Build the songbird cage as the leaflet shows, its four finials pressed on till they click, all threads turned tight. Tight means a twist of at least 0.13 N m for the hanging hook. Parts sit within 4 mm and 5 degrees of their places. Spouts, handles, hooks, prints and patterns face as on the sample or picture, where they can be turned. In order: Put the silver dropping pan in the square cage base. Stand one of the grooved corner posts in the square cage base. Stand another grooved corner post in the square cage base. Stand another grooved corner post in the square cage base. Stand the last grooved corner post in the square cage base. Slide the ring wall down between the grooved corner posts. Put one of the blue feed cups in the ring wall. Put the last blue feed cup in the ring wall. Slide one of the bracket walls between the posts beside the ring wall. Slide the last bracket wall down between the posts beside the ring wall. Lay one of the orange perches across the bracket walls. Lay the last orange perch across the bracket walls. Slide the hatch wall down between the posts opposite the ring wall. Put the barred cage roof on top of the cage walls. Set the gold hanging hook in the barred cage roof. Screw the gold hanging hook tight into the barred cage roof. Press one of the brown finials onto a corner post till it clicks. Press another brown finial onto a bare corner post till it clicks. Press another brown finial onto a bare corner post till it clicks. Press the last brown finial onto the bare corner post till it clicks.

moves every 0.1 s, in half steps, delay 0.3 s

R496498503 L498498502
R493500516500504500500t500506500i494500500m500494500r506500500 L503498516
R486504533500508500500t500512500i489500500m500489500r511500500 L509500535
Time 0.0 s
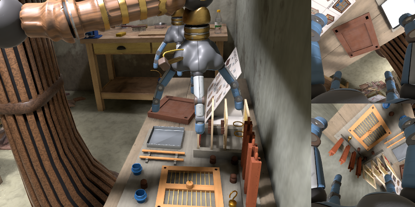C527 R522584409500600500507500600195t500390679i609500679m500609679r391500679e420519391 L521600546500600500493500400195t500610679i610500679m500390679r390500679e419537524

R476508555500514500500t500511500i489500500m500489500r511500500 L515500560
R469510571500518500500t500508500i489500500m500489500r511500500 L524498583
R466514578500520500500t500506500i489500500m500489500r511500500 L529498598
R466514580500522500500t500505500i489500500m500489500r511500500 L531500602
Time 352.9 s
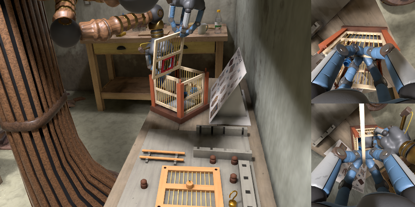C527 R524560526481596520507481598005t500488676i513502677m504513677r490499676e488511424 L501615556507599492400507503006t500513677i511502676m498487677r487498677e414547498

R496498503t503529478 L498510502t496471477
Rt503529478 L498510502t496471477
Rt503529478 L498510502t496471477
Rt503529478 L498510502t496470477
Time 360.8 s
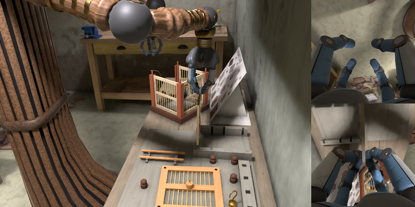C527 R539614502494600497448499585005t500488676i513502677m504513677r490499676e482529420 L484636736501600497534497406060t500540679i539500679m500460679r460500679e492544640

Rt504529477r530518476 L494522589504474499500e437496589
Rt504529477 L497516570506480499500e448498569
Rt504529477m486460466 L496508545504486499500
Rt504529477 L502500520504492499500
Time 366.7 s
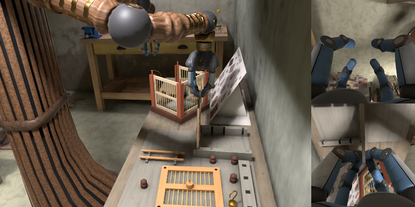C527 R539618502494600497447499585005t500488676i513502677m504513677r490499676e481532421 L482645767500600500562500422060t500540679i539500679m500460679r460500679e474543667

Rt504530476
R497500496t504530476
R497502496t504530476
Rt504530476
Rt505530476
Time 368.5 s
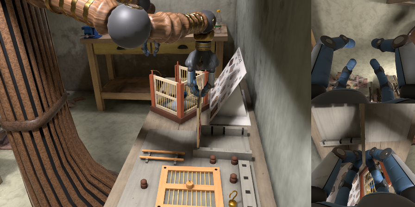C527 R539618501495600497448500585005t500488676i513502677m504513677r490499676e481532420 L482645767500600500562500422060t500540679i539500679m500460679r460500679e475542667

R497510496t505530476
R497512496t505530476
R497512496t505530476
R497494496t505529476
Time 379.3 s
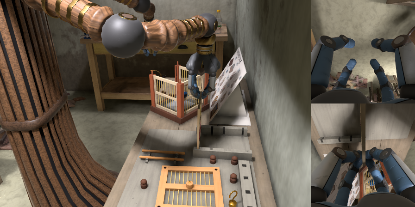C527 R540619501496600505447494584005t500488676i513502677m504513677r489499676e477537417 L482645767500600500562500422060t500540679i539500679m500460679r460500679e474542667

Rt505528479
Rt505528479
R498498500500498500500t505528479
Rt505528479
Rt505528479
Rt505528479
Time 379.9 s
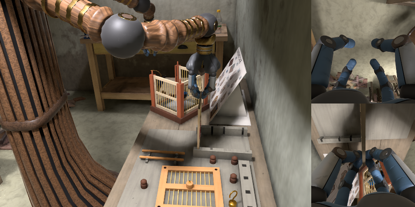C527 R540619501495600505446493584005t500488676i513502677m504513677r489499676e477537417 L482645767500600500562500422060t500540679i539500679m500460679r460500679e474542667

Rt505528479
Rt505528479
R498498498502498500500t505528479
Rt505528479
Rt505528478
R496498499504500499500t505528478
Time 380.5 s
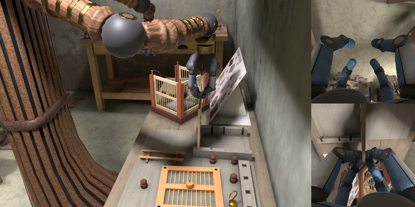C527 R540619501495600505445493584005t500488676i513502677m503513677r489499676e477537417 L482645767500600500562500422060t500540679i539500679m500460679r460500679e474542667

Rt505528478
R495498497504500499500t505528479
R497498496504500499500t505528479
R498498498504500499500t505528478
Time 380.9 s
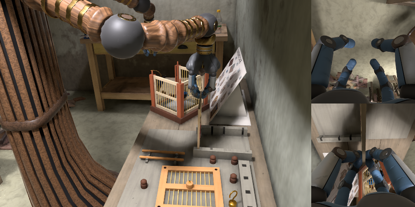C527 R540619501496600506445492583005t500488676i513502677m503513677r489499676e476538416 L482645767500600500562500422060t500540679i539500679m500460679r460500679e474542667

Rt505528478r532517473
Rt505528478
Rt505528479
Rt505528479
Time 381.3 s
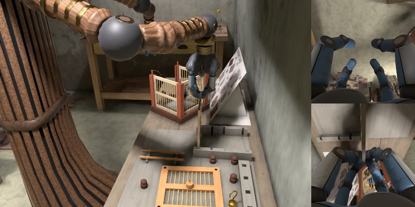C527 R540619501496600508446491583005t500488676i513502677m504513677r489499676e475538415 L482645767500600500562500422060t500540679i539500679m500460679r460500679e474542667

Rt505528479
Rt505528479
R497502496500500500500t505528479
R497506496t505528479
R496508499t505528479
R496508499500500500500t505528479
R498510498498500500500t505528479
R498510498t505528479
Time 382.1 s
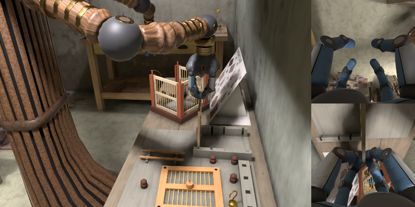C527 R539620501496600508446491584005t500488676i513502677m504513677r489499676e475539416 L482645767500600500562500422060t500540679i539500679m500460679r460500679e474542667

R496508499t505528479
R495508497t505528479
R497508496t505528479
R498510498t505528479
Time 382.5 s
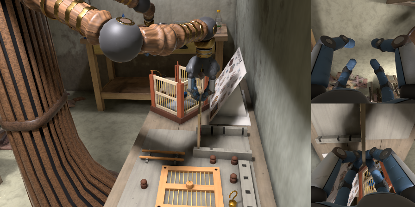C527 R539622501496600507446492584005t500488676i513502677m504513677r489499676e475540416 L482645767500600500562500422060t500540679i539500679m500460679r460500679e474542667

R498510498t505528479
R498510498t505528479
R498508498t505528479
R498508498t505528479
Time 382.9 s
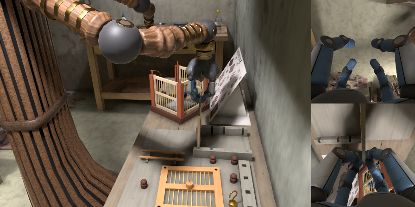C527 R539624501496600507446492584005t500488676i513502677m504513677r489499676e474541417 L482645767500600500562500422060t500540679i539500679m500460679r460500679e474542667

R497506496t505528479
Rt505528479
R497500496t505528479
Rt505528479
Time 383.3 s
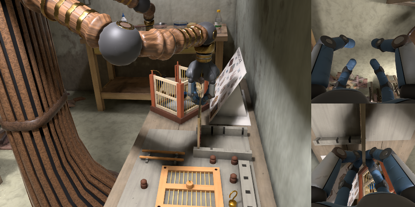C527 R539627501496600507446492584005t500488676i513502677m504513677r489499676e474542417 L482645767500600500562500422060t500540679i539500679m500460679r460500679e474542667

Rt504527480i459481464m486460466r532515474
Rt502513492i477494485m495478486r517506489
R497500496500500500500t500499500i499500500m500499500r501500500
Ri501500500m500501500r499500500
Rt500499499i501499499m499501499r498501499
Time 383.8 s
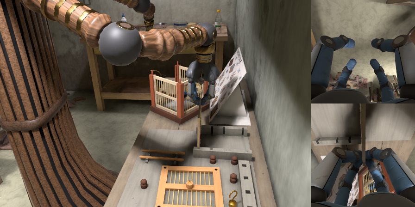C527 R539627501496600507446492584005t500488676i514502677m504513677r489499676e474542417 L482645767500600500562500422060t500540679i539500679m500460679r460500679e475542667

Rt500499499i501499499m499501499r498501499
Rt500498500i502499499m499502499r497501500
Rt500489501i509498500m497510500r488501501
Rt500487502i511497501m496512501r486502502
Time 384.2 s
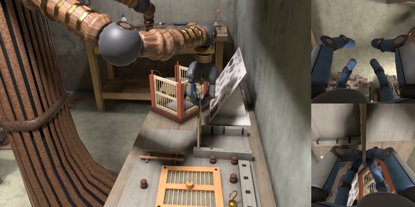C527 R539627501496600507446492584011t500485676i517503678m504516678r487498676e474542417 L482645767500600500562500422060t500540679i539500679m500460679r460500679e475542667

Rt500491502i508498501m497508501r490501502
Rt500497501i503499501m499503501
Rt500500501
hold
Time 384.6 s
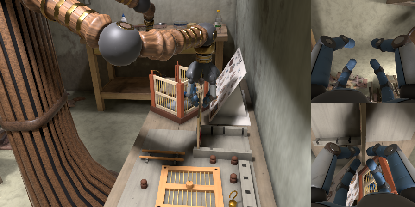C527 R539627501496600507446492584034t500473678i527500678m500527678r474500678e474542417 L482645767500600500562500422060t500540679i539500679m500460679r460500679e474542667

hold
hold
R498486498
R496466499e510480500
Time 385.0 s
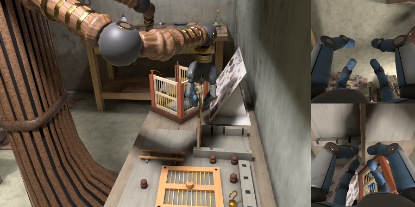C527 R539627501496600507446492584034t500473679i527500678m500527678r473500678e474542417 L482645767500600500562500422060t500540679i539500679m500460679r460500679e474542667

R492448510500506500500
R484440525498514500500
R474444544496522501500
R464456558496530499500
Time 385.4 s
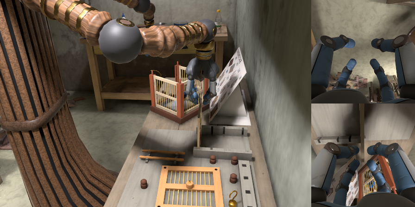C527 R539621502496600507448492585034t500473679i527500678m500527678r473500678e475539416 L482645767500600500562500422060t500540679i539500679m500460679r460500679e474542667

R459464565496534499500e525498538
R460466567496534501500e530492543
R462466566496534501500e529496547
R459470565496534501500
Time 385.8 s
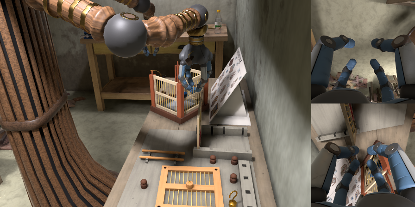C527 R531609516499600504469496595034t500473679i527500678m500527678r473500678e479537421 L482645767500600500562500422060t500540679i539500679m500460679r460500679e474542667

R461474562496534499500
R464480558496532499500
R473492542498522498500
R484512521500512500500
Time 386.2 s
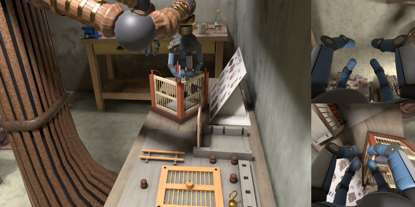C527 R524604528500600501492499600034t500473679i527500678m500527678r473500678e484537431 L482645767500600500562500422060t500540679i539500679m500460679r460500679e475542667

R491518506
R496510499
R498500498500500500500
hold
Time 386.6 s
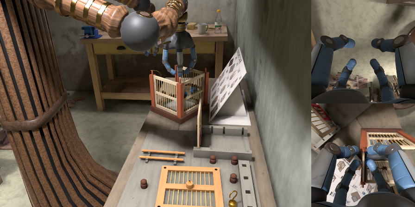C527 R520605535500600500503500600034t500473679i527500678m500527678r473500678e486540436 L482645767500600500562500422060t500540679i539500679m500460679r460500679e475542667

hold
hold
R498518498t500502499i499500500m500499500r501500500 Le502508502
R498538498t500506499i496500500m500496500r504500500
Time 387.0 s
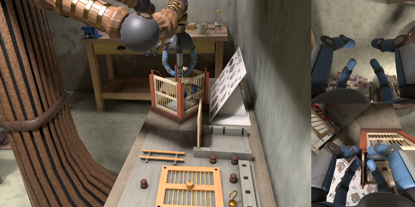C527 R520605535500600500503500600034t500473679i527500678m500527678r473500678e486540436 L482645767500600500562500422060t500540679i539500679m500460679r460500679e475542667

R500544498t500505500
R500534498t500504500i496500500m500496500r504500500
R497520496t500504500i495500500m500496500r504500500
R496506499t500501500i499500500m499500500r501500500
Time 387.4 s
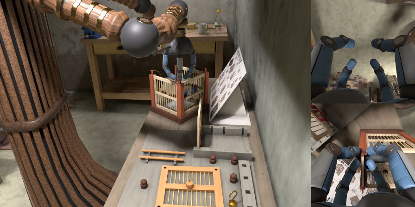C527 R521612535500600500503500600026t500478678i524500679m500524679r476500679e485544437 L482645767500600500562500422060t500540679i539500679m500460679r460500679e476543667

R498498498t500508496i489500494m500488494r511500494
Rt500501500i498500500m500498500r502500500
Rt500506497i491500496m500491496r509500496
Rt500513492i481500488m500481488r519500488
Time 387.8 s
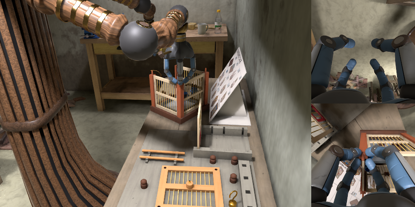C527 R521615535500600500503500600018t500482678i519500677m500519677r481500677e484545437 L482645767500600500562500422060t500540679i539500679m500460679r460500679e475543667

Rt500501502i500500502m500500502r500500502
Rt500493504i507500504m500507504r493500504
Rt500504497i491500495m500491495r509500495
R498500498t500521486i470500479m500470479r530500479
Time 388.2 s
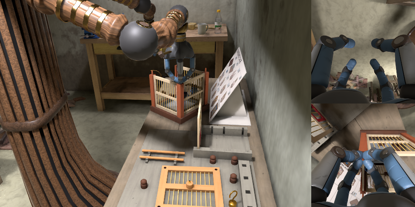C527 R521615535500600500503500600003t500488675i511500674m500511674r488500674e484545437 L482645767500600500562500422060t500540679i539500679m500460679r460500679e475543667

Rt500528480i462500469m500462469r538500469
Rt500524483i465500471m500466472r535500471
Rr534500472
Ri466500472
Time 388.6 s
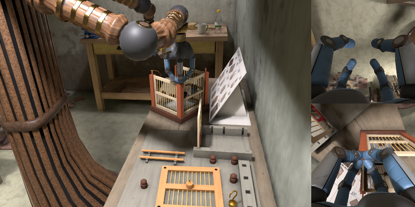C527 R521615535500600500503500600000t500490675i510500674m501510674r490500674e484545437 L482645767500600500562500422060t500540679i539500679m500460679r460500679e475543667

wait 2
R498500498
R497504496
R497506496
R498510498
R498514498
R497518496
R497520496
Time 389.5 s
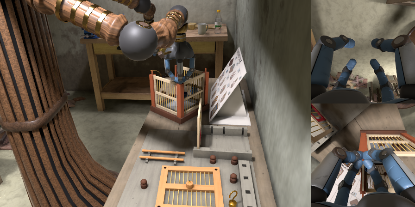C527 R521615535500600500503500600000t500490675i510500674m501510674r490500674e484545437 L481645767500600500562500422060t500540679i539500679m500460679r460500679e475543667

R497520496
R498522498502500500500
R498526498
R496530499500500500500
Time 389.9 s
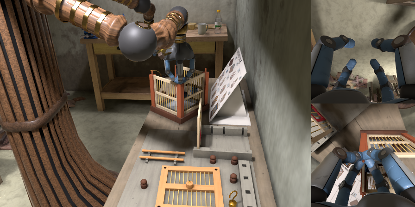C527 R521616535500600500503500600000t500492673i509498674m507508673r490504674e484546437 L482645767500600500562500422060t500540679i539500679m500460679r460500679e475543667

R498500498
hold
Rm491469474
hold
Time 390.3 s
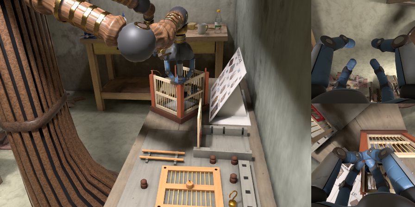C527 R521616535500600500504500600000t500491674i509497674m509507673r490504674e484546437 L481645767500600500562500422060t500540679i539500679m500460679r460500679e475543667

hold
hold
R494500499
R494500501
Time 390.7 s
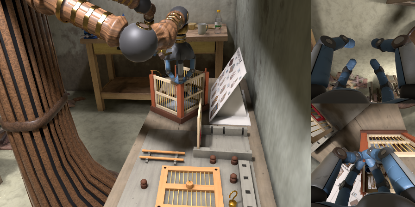C527 R521616535500600500504500600000t500491674i510497674m511508673r492504673e484546437 L482645767500600500562500422060t500540679i539500679m500460679r460500679e475543667

R492500501
Rr531496474
R492500501m488470475
hold
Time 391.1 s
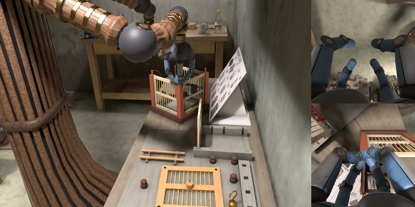C527 R520616535500600500504500600000t500492673i510495674m512506672r492504673e484547437 L482645767500600500562500422060t500540679i539500679m500460679r460500679e475543667

R492502501
R492500501t500520485
Rr530495475
hold
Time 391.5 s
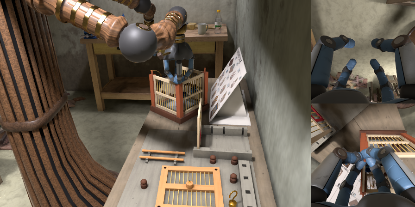C527 R520616535500600500504500600000t500493673i510493674m512507672r493504672e484547437 L482645767500600500562500422060t500540679i539500679m500460679r460500679e475543667

hold
Rm487469474r529495476
Rm486469474
R496502499r528495477
hold
R497502496
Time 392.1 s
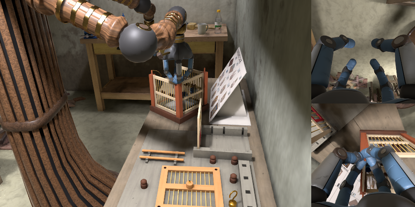C527 R519616536500600500504500600000t500493673i512493675m514507672r495504672e484547437 L482645767500600500562500422060t500540679i539500679m500460679r460500679e475543667

R497502494m485469473
R499502492r527496477
Rm485468473
Ri463506471
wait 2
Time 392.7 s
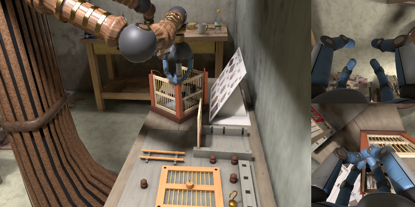C527 R519616535500600500503500600000t500493673i512494675m514507672r495504672e484547436 L481645767500600500562500422060t500540679i539500679m500460679r460500679e475543667

R499502496
R499502494m485468472
R501502494r527496478
R501502494
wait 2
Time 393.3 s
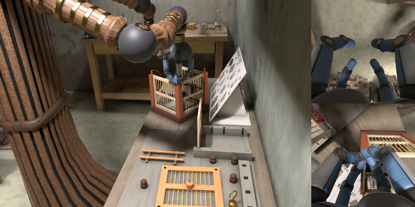C527 R520616535500600500503500600000t500493673i512494675m514507672r495504672e483547436 L482645767500600500562500422060t500540679i539500679m500460679r460500679e475543667

R498498498
Rr526496478
Rm485467472
hold
Rt500517488i468504476m487471476r523497482
R497500496t500507495i485503491m495487491r510498493
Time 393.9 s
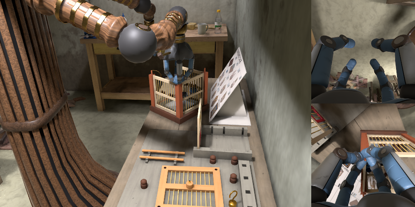C527 R520616534500600500504500600000t500493673i512493675m514507672r495504672e484547436 L482645767500600500562500422060t500540679i539500679m500460679r460500679e475543667

R499502496t500499500i501500500m500501500r499501500
Rt500498500i502501501m499502500r498501500
Rt500497500i504502501m498503500r497501500
Rt500496500i504502501r496501501
Rt500496500i506502501m498503500r495501501
Rt500496500i507503501r497500500
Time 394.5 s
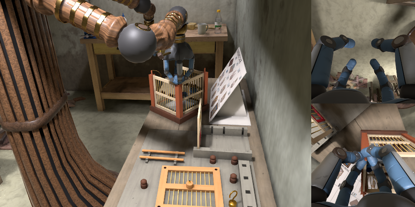C527 R520616534500600500503500600000t500491673i514492675m516511673r493506673e483547436 L482645767500600500562500422060t500540679i539500679m500460679r460500679e475543667

Ri506503502
Ri505502502
Ri503501502m499499499r500499500
hold
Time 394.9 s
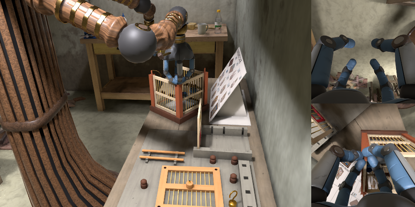C527 R520616534500600500503500600007t500487673i518494674m514514673r489506673e483547436 L482645767500600500562500422060t500540679i539500679m500460679r460500679e475543667

Rt500501500i502500502m499498499
R496486499i501500503
R496466499t500501501i501499503
R486452513i498499500
R469450530t500498502i499501500m497502502r497499502
R448464550t500494503i502504501m493506505r493497504
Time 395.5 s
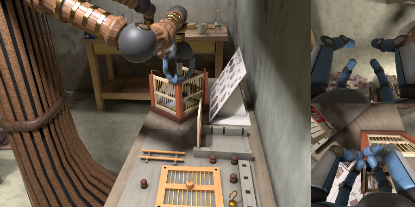C527 R520613534500600500504500600005t500487673i519494677m513512672r489505673e484546436 L482645767500600500562500422060t500540679i539500679m500460679r460500679e475543667

R437480565t500493503i503505501m491508505r491496504e520498553 L498498498
R432490574t500494503i503504502m492507504r492497504e520502563
R432490574t500496502i502502501m494505502e519506568
R432490574t500497502i502501501r497499502e515508570
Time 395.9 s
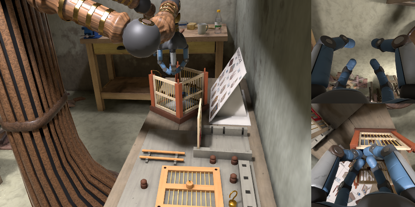C527 R509604547501600500504500600017t500481677i520498678m505518677r482502676e488544443 L482645767500600500562500422060t500540679i539500679m500460679r460500679e475543667

R432490572m498502501e514506573
R435490567
R442494560
R461506540
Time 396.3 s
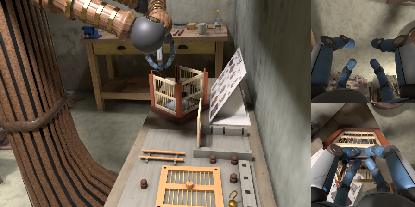C527 R496603561500600500504500600024t500478679i522499679m501522678r478501679e491545458 L482645767500600500562500422060t500540679i539500679m500460679r460500679e475543667

R479520518
R493518503
R496508499
hold
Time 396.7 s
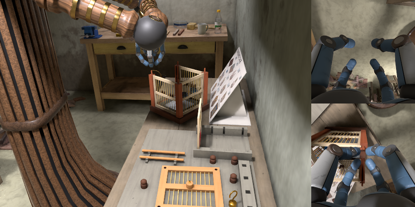C527 R488604571500600500504500600025t500478679i522499679m500522679r478501679e491547468 L482645767500600500562500422060t500540679i539500679m500460679r460500679e476543667

R498498498
hold
hold
R499518496t500504500i496501500m500497500r503499500
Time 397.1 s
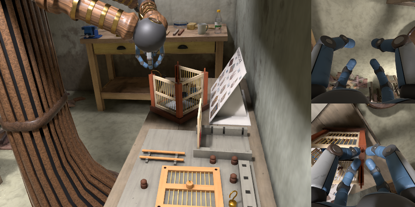C527 R487606571500600500504500600025t500478679i522499679m500522679r478501679e491548468 L482645767500600500562500422060t500540679i539500679m500460679r460500679e476543667

R499536496t500508496i489501494m500489494r511499494
R499542496t500502500i498500500m500498500r502500500
R499536494t500506497i491500496m500491496r509500496
R497520496t500514492i480500488m500480488r520500488
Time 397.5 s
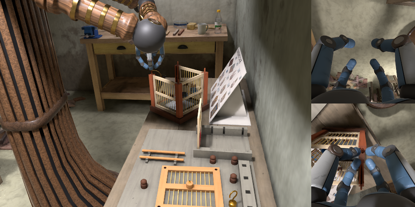C527 R488610571500600500504500600017t500482678i518500678m500519678r482500678e490550467 L482645767500600500562500422060t500540679i539500679m500460679r460500679e476543667

Rt500501500i499500500m500499500r501500500
R498498498t500493504i508500505m500509505r492500505
Rt500492504i509500505m500511506r490500505
Rt500498502i504500503m500504503r496500503
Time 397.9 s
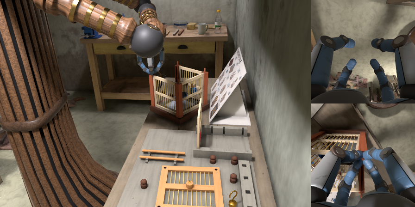C527 R488615571500600500504500600003t500487675i512500675m500510674r489500675e489553467 L482645767500600500562500422060t500540679i539500679m500460679r460500679e476543667

Rt500504501i496500501m500497501r504500501
Rt500506500i495500500m500494500r505500500
Rt500506500i494500500m500494500r506500500
R498502498t500500499i494500499m500494499r506500499
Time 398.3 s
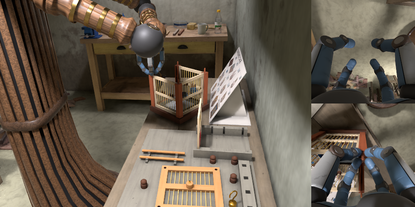C527 R488614571500600500504500600014t500483680i516500680m500517679r484500680e489552467 L482645767500600500562500422060t500540679i539500679m500460679r460500679e476543667

Ri494500500m500494500r506500500
Rt500504498i498500499m500497499r502500499
R497506496t500516493i482501488m500481488r518501488
R497510494t500526484i466501473m500467473r534501473e502498500
